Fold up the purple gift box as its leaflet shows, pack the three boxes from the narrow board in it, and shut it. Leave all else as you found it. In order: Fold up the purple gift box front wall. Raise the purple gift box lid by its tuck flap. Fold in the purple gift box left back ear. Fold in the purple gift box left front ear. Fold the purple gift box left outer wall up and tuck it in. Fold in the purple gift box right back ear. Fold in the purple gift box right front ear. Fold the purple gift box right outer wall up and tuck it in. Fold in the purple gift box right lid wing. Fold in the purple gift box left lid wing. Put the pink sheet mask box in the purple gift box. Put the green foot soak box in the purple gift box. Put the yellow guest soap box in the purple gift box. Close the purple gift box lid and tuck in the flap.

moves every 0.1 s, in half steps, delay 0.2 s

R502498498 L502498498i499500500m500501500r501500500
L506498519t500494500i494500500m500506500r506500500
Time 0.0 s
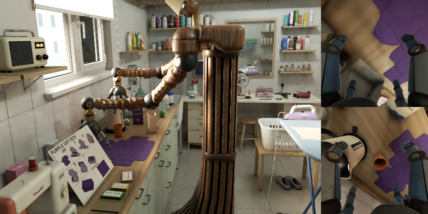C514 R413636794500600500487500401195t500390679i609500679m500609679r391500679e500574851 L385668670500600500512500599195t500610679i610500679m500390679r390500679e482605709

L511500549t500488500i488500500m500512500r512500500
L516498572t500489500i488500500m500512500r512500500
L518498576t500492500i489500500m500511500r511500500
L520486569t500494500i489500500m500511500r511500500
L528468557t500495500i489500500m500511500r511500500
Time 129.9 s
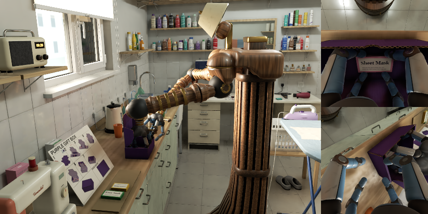C514 R476676738463575446411454497078t500451679i550500679m500549679r451500679e567580845 L460687701500600500558500418089t500556678i553502677m499447677r448499677e469590600

L502494496m501496500r496500500
L502456498m500498500
Ri492494498 L502414498t500502500i504500500r498500500e493452493
L508398497t500501500i501500500r499500500e493444491
L523408494i499500500m499500500r500499500e497456492
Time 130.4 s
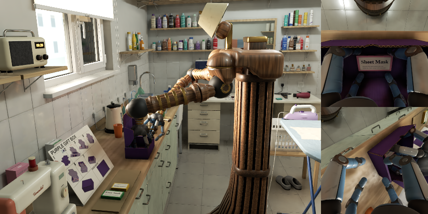C514 R476676738463575445411454497078t500451679i550500679m500549679r451500679e567580845 L460680701500600500558500418108t500563679i565500679m501436679r436500679e468585599

L551434490r501500500e499468490
L576458482e501480488
L582472469e505488476
L572478452e511492459
L545484423e520488428
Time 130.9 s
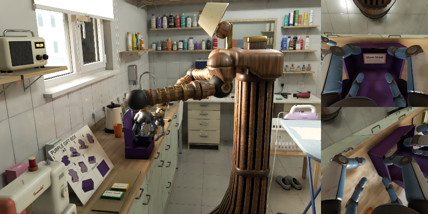C514 R476676738463575446411454497078t500451679i549500679m500549679r451500679e567580845 L472661698499600500558501418109t500564679i565500679m500435679r436500679e468576593

Ri493493499 L516486395e533484401
L498488377500502498500e547484385
L490488372e560486374
L486490370e570484379
L482488369498500498500e577478384
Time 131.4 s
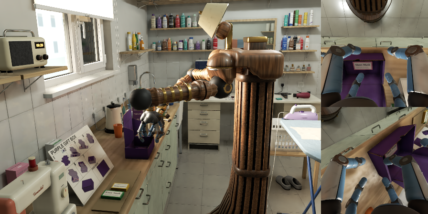C514 R476676738463575446411454497078t500451679i549501679m500549679r451500679e567580845 L479658673499600501557501418109t500564679i565500679m500435679r436500679e479572565

L477492367498502498500e584480393
L469494366e589480403
L459496365498502500500e590482413
L451498364498502500500e587484427
Ri494493499 L447500363498504500500e581484439
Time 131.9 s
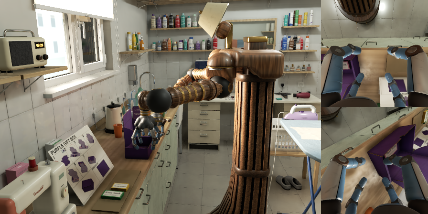C514 R476676738463575446411454497078t500451679i549500679m500549679r451500679e567580845 L472655637500600501556501417109t500564679i565500679m500435679r436500679e503567535

L447500365
L446502367498502502500
L448506371498502502500e556496468
L447512379498502502500e536500482
Ri495494499 L444518389e526508487
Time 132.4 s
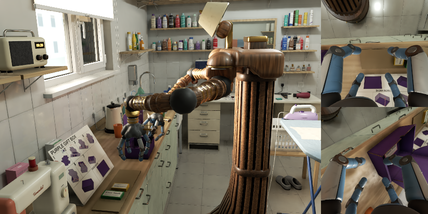C514 R476676738463575446411454497078t500451679i549500679m500549679r451500679e567579845 L456656600500600501553501415109t500564679i565500679m500435679r436500679e524564521

L443524397498502502500e513516493
L443526401e502518498
L443528401e494520503
Ri495494500 L448528408498500502500e489518505
L468516444e489512505
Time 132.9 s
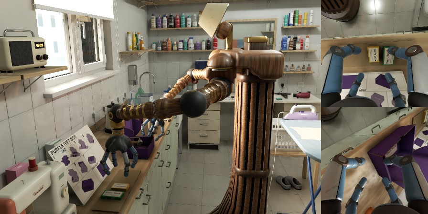C514 R476676738463576446411455497078t500451679i549500678m500549679r451500679e567580845 L441662570501600501551501414109t500564679i565500679m500435679r436500679e529569519

L490504485
hold
hold
hold
Ri496493500
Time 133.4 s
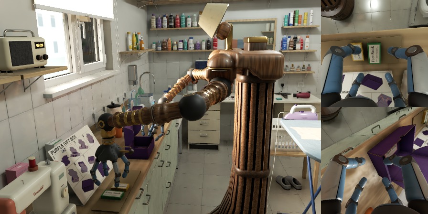C514 R476676738463576446411455497078t500451679i549500679m500549679r451500679e567580845 L435665559500600500551500414109t500564679i565500679m500435679r436500679e528570519

L502498504
L501496506
L501496506
hold
hold
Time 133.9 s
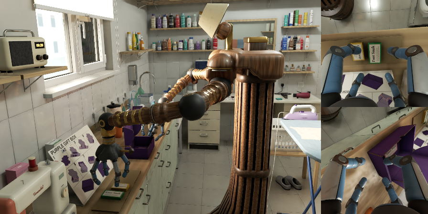C514 R476676738463576446411455497078t500451679i549500679m500549679r451500679e567580845 L435665560500600500551500414109t500564679i565500679m500435679r436500679e528570519

hold
L498528496500498500500
L495556489500496500500
L495564489
L497554490500498500500e491528507
L501544494
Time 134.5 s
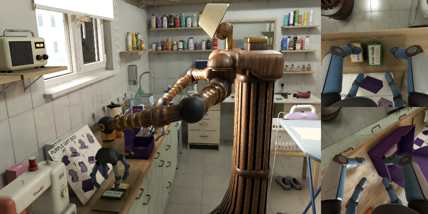C514 R476676738463576446411455497078t500451679i549500679m500549679r451500679e567580845 L434673559500600500552500415109t500564679i565500679m500435679r436500679e527576520

L500534498
L502522502
L502504504
L505498509
Ri497494500 L506496515
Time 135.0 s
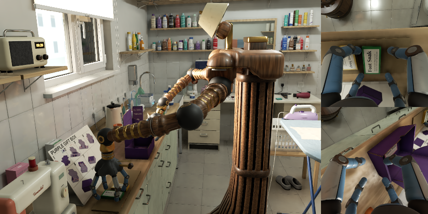C514 R476676738463576446411455497078t500451679i549500679m500549679r451500679e567580845 L433683558501600501553500415109t500564679i565500679m500435679r436500679e526581521

L506498519
L504498519
L501500506
L501502494
L501508492
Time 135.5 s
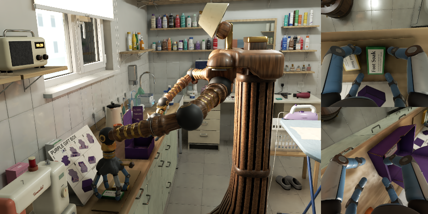C514 R476676738463576446411455497078t500451679i549500679m500549679r451500679e567580845 L434683561500600500553500415109t500564679i564500679m500435679r436500679e525581521

L500512496
L500510500
L502502500
hold
Lt500497500i497500500m500503500r503500500
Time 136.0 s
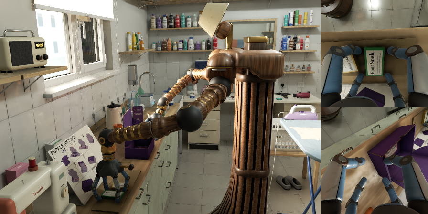C514 R476676738463576446411455497078t500451679i549500679m500549679r451500679e567580845 L433685560500600500553500415109t500564679i564500679m500435679r436500679e525582521

Lt500491500i491500500m500509500r509500500
Lt500488500i488500500m500512500r512500500
L502498502t500488500i488500500m500513500r512500500
Lt500487500i487500500m500513500r512500500
Lt500487500i487500500m500513500r512500500
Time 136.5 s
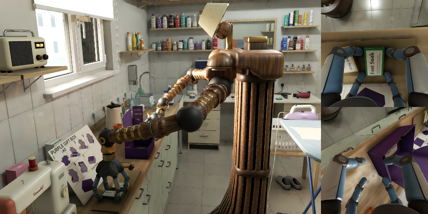C514 R476676738463576446411455497078t500451679i549500679m500549679r451500679e567580845 L434685560500600500553500415089t500554679i555500679m500445679r446500679e525582521

Ri497494501 Lt500497498i496501498m500505498r505499498
Lt500494496i489503495m500512495r510498495
Lt500490495i482504493m499518493r516497494
Lt500488496m498518494r517497495
Li484505495m495514495r516497495
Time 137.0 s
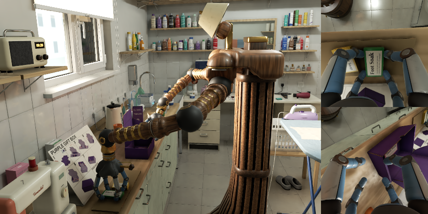C514 R476676738463576446411454497078t500451679i549500679m500549679r451500679e567580845 L434685560500600500553500415076t500548678i549497678m503453678r452502678e525583521

Li486507496m493513496r514495495
Ri497494500 Li487509496m492513496r512493496
Li487510496r512492496
hold
Li487512496m491513496r512492496
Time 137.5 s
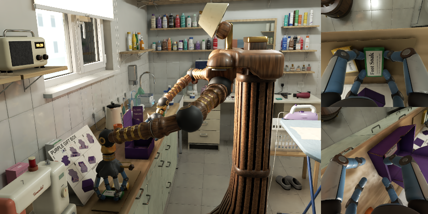C514 R476676738463576446411454497078t500451679i549500679m500549679r451500679e567579845 L434685560500600500553500415074t500548678i546495678m504454678r455504677e525582521

hold
Lt500488496i487513496m490512496r512491496
hold
Ri497494500
Lt500489496i487513495m489512496r512490496
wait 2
L502460500i488513496m488512496r513490496e498472498
L502422502e501450494
L505408507e503450494
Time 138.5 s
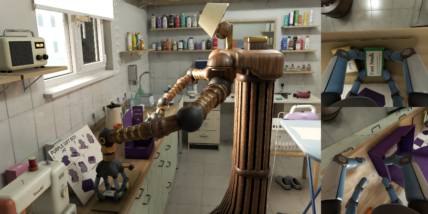C514 R476676738463576446411455497078t500451679i549500679m500549679r451500679e567579845 L434682560500600500553500415073t500548678i546497678m503454678r455503678e526580521

L512416517e502456496
Re492506497 L524430539r513489496e504460496
L541446569500498500500e500472498
L556458593e500474500
L564466608e494478503
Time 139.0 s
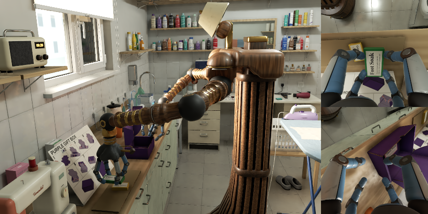C514 R476676738463576446411454497078t500451679i549500679m500549679r451500679e567579845 L439662568500600500554500416074t500548678i546497678m503454678r454503678e528568519

L567472616r513488495e483486508
Ri497494500 L567476622e468490517
L560482629502498498500e451492525
L559494635e433508539
L559498641502498498500e422512548
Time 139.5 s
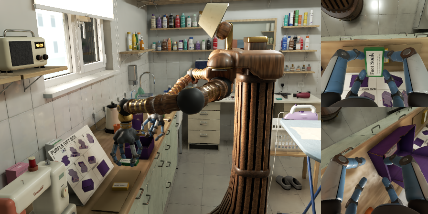C514 R476676738463575446411454497078t500451679i550501679m500549679r451500679e567579845 L455655596499600499554500416075t500548678i546496678m503454678r454503678e523563522

L559500641e413514561
Ri496493500 L555496641500498498500e403514574
L555500641e400522583
Ri495493499 L549502640e399522595
L539504639502498500500e403522608
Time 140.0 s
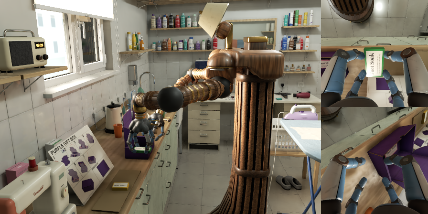C514 R476676738463575446411455497078t500451679i551501679m500549679r451500679e567580845 L470655634500600499556499417075t500548678i546496678m503454678r454503678e499567540

L529508634e410524617
Ri494493500 L520508631e422526620
L516510631e432530625
Ri493493500 L514512630e441526628
L505514619e454524620
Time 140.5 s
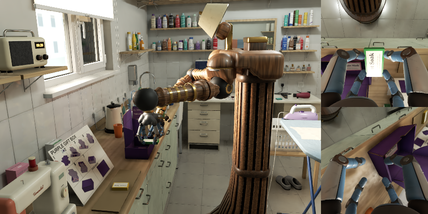C514 R475676738463576446411455497078t500451679i551499679m500549679r451500679e567579845 L479657671500600499557499418075t500548678i546496678m503454678r454503678e475572573

L489510601e469518601
L460512570e482516566
Ri492493499 L431514541e492512537
L413516518e496506516
Ri491493499 L412516510e499510512
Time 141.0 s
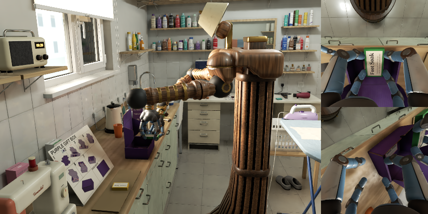C514 R476676738463575446411454497078t500451679i551500679m500549679r451500679e567579845 L474661699500600499557499418075t500548678i546496678m503454678r454503678e468576597

L443510504e499508506
L480502498e500502500
L496498496e500500496
hold
hold
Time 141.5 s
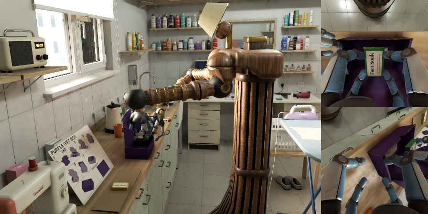C514 R476676738463575446411454497078t500451679i550500679m500549679r451500679e567579845 L460664702500600500557499418075t500548678i546496678m503454678r454503678e467577599

Ri491493498
L501500494
L499500492
hold
hold
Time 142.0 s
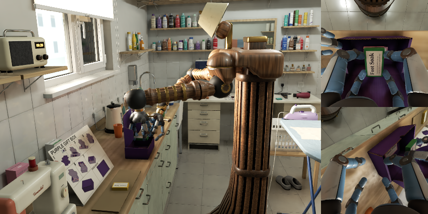C514 R476676738463575446411454497078t500451679i550500679m500549679r451500679e567579845 L460664701500600500557500418075t500548678i546496678m503454678r454503678e467577598

Ri492492499 L502498498
hold
L502504498t501485495i483515493m486518493r517486493
L502532496t501476491i471515487m486530487r529487487
L502562496500498500500t501473489i466515484m486534484r534487484
L500570498t501473488i466516484r534486484e503540506
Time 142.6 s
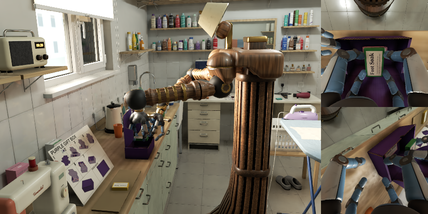C514 R476676738463575446411454497078t500451679i550500679m500549679r451500679e567579845 L460669701500600500557500418073t500547678i546496677m503454678r455503677e468579598

L502562498t501474488i467518484m485534483e503532506
L502550496t501474489r533485484e504528504
L502540498e504524502
Ri491492498 L502522498t501474489i467520484m484534484r533484484e502514502
L502506498t501480492i472512488m491528488r527492488
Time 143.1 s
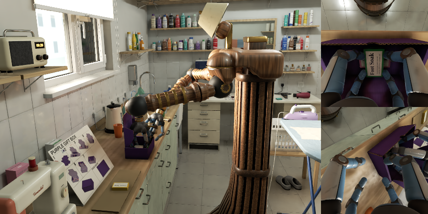C514 R476676738463575446411454497078t500451679i550500679m500549679r451500679e567579845 L460683701500600500558500418073t500547678i546495677m503454677r455503677e469588600

Lt500493498i491504498m496509498r509496498
L500500498t500501500i501500500m500499500r499500500
Lt500501500
Lt500501500i501501500m499498500r498499500
Lt500502500i502501500m499498500r498498500
Ri492492499 Lt500506500i506502500m498493500r493498500
Lt500511500i512504501m497488501r487496501
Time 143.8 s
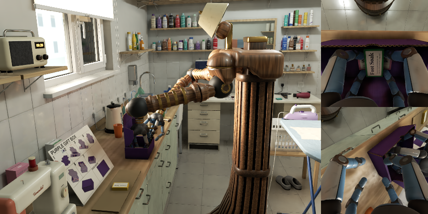C514 R476676738463575446411454497078t500451679i549500679m500549679r451500679e567580845 L460684701500600500558500418079t500550678i548494678m504451678r452504678e469589600

Li511505501m497490501r488497501
Lt500504501i506503501r493498501
Lr498499500
hold
hold
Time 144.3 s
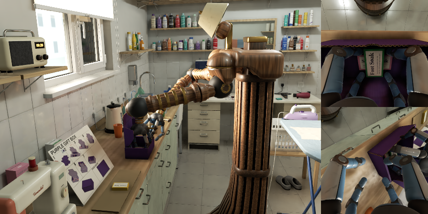C514 R476676738463575446411454497078t500451679i549500679m500549679r451500679e567580845 L460684701500600500558500418100t500560679i560500679m501440679r440500678e469589600

Li500501500
hold
Ri491491499
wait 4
L502498498
hold
hold
hold
Ri492491498 L502452498
L504406498t500502500i501500500m499499500r499500500e493448491
L521400494e495446489
L543420491e499462488
L572444486i501500500m500499500e500472484
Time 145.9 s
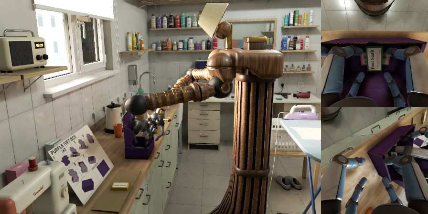C514 R476676738463575445411454497078t500451679i549500679m500549679r451500679e567579845 L461671701499600500558500418101t500561679i560500679m500440679r440500678e468580598

L591466478e502486482
Ri492492499 L578478452500498498500e510492461
L553480425500496498500e520490432
L522486394500496498500e534490397
L498488371500494498500e550486377
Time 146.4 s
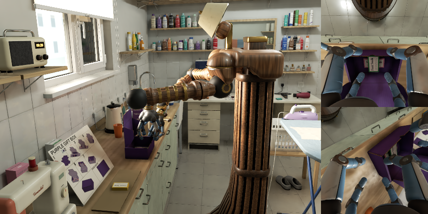C514 R476676738463575446411454497078t500451679i550500679m500549679r451500679e567579845 L479659693499600500559501419103t500561679i561500679m500439679r439500678e470575587

L487488362498494498500e561478368
L485488362498494498500e573480371
L481490363498492498500e582484376
L471490362498488500500e587476387
L461496361498482500500e592484398
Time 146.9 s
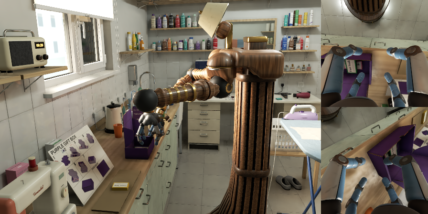C514 R476676738463575446411454497078t500451679i549499679m500549679r451500679e567579845 L477656658500600501563501422103t500561679i561500679m500439679r439500678e488570552

Ri492492499 L447494361498474500500e592488412
L439498360498470500500e587490427
L439502360498468500500e581490439
L445506365498472500500e570494453
Ri493493499 L452514370498476500500e565504459
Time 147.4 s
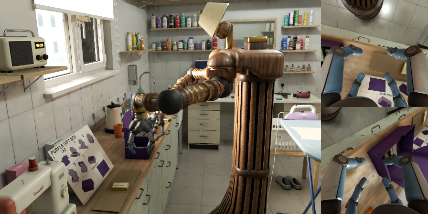C514 R476676738463575446411454497078t500451679i549500679m500549679r451500679e567579845 L462655617500600501580500440103t500561679i561500679m500439679r439500678e514567527

L466524375498482502500e560510464
L475532379498486502500e553510472
L479536381498488502500e549512477
Ri494493499 L482534391498490502500
L489520434
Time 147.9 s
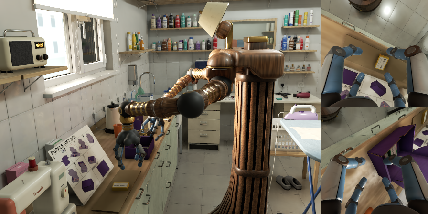C514 R476676738463575446411454497078t500451679i548500678m500549679r451500679e567579845 L452661585500600501588500453103t500561679i561500679m500439679r439500678e531569518

L496504479
hold
Ri495493500
L504498504
hold
